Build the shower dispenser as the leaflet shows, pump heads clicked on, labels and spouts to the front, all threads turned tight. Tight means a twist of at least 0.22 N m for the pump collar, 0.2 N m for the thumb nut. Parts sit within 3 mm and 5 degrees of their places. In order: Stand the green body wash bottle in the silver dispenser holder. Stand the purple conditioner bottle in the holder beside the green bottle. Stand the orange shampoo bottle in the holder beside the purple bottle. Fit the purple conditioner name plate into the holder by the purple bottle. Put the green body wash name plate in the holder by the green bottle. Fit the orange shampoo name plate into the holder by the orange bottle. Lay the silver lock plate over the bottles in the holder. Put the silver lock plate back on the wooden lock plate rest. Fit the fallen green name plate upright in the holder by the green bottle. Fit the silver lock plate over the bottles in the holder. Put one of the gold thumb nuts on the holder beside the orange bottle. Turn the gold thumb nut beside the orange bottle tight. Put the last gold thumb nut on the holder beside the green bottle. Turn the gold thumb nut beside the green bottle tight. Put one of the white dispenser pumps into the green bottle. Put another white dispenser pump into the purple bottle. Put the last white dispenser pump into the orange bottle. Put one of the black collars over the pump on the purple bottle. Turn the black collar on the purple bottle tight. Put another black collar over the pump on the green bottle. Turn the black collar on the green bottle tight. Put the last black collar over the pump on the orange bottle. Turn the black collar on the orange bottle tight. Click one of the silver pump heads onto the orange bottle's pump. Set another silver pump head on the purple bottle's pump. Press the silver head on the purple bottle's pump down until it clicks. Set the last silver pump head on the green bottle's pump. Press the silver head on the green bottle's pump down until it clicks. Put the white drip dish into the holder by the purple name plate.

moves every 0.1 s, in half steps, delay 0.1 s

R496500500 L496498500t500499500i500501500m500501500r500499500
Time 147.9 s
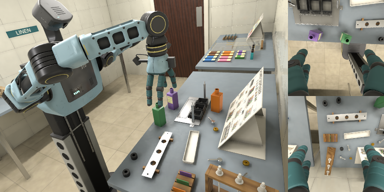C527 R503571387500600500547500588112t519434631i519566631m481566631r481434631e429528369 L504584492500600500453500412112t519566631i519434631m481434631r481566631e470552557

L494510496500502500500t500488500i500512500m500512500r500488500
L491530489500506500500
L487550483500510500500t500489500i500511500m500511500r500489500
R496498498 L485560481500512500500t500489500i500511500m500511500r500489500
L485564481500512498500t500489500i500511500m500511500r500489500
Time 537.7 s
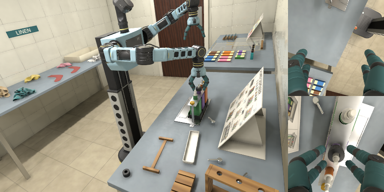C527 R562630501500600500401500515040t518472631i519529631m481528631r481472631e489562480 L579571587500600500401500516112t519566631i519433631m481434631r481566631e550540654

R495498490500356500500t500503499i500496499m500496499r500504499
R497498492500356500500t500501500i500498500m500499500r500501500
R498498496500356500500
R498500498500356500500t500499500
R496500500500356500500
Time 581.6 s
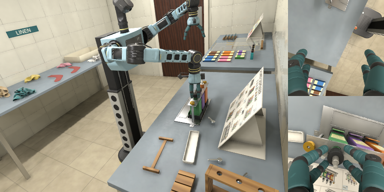C527 R553630483500600500516500599030t519477631i519523631m481523631r481476631e479556469 L578571587500600500401500516112t519566631i519433631m481434631r481566631e550541654

R496498500500356500500
R496498500500356500500
R498498500500358498500e500502500
R498500500500358498500
R498500500500356500500
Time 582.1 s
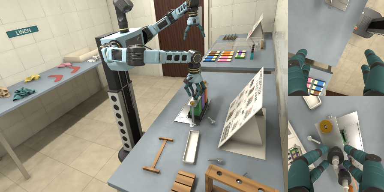C527 R552630483500600500426500567030t519477631i519523631m481523631r481476631e479558468 L578571587500600500401500516112t519566631i519433631m481434631r481566631e550540654

R496500500500356500500
R496498500500356500500
R496498500500356500500
R496498500500356500500
R498500500500356500500
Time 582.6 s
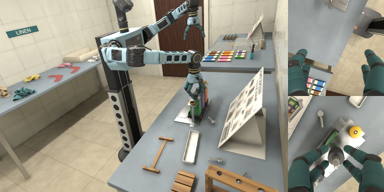C527 R552630483500600500404500473030t519477631i519523631m481523631r481476631e479559468 L579571587500600500401500516112t519566631i519433631m481434631r481566631e550540654

R498500500500356498500
R498500500500358498500
R496498500500358498500
R496498500500356500500t500505500i500495500m500495500r500506500e504500502
R496498500500356500500
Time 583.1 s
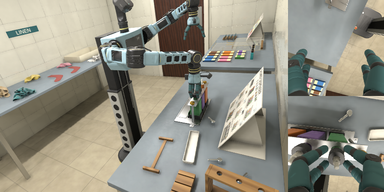C527 R553630483500600500470500404030t519477631i519523631m481523631r481476631e478560468 L579571587500600500401500516112t519566631i519433631m481434631r481566631e550540654

R498498500500380500500t500505500i500495500m500495500r500506500
R498498500500424500500t500505500i500495500m500495500r500506500
R498500500500462500500t500504500i500495500m500495500
Rt500503499i500496499m500496499r500505499
R498500500500520500500t500508497i500489496m500489496r500512495
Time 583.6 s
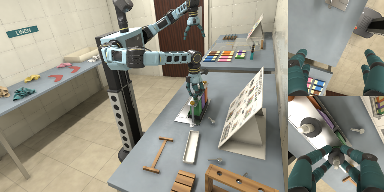C527 R552630483500600500541500409015t519485631i519516631m481516631r481485631e479560468 L578571587500600500401500516112t519566631i519433631m481434631r481566631e550540654

R498500500500566500500t500512495i500483493m500482492r500518492
R496498500500606500500i500484493m500482492
R496498500500630500500m500485493
R496498500500640498500t500508497i500487494m500486494
R498498500500642498500t500507497i500489495m500488495r500512494e504492502 Le502500494
